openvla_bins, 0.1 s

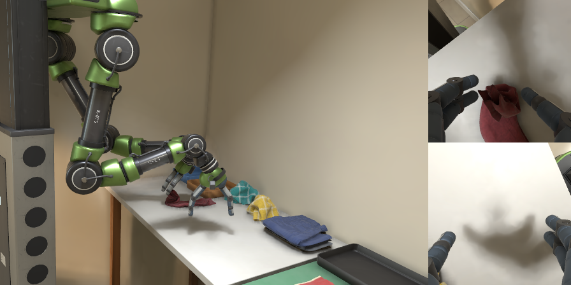R -10 230 1293, -6 98 20, -100 -4 -8, 118, tips 0 -68 146, 12 68 147, -12 67 147. L -180 184 1574, -54 80 26, 25 -14 96, 55, tips 0 37 145, 12 -36 146, -12 -36 146. Base. Camera 1376, 6 -98 -20

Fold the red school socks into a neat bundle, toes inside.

128 128 128 128 128 128 239 128 128 128 128 128 128 128 128 128 125 122 127 127 128 118 113 128 128 128 128 128 128 128 128 128 128 128 128
